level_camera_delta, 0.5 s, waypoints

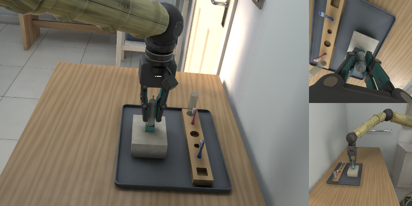R 40 470 641, -1 100 0, -99 -1 -11, 21. Base. Camera 582, 6 57 82, 99 -10 0

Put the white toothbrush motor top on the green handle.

R500505501500500500479 B500500500
